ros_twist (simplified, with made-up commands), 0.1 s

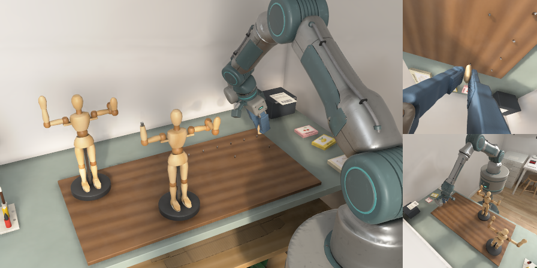R 706 -30 109, 11 -41 -91, 97 24 1, 12. Camera -488 466 844, 83 -20 -51, -23 -97 0

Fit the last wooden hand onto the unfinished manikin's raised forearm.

twist: {linear: {x: -0.097, y: 0.211, z: 0.159}, angular: {x: -0.01, y: -0.03, z: -0.01}}
gripper: {position: 0.009}
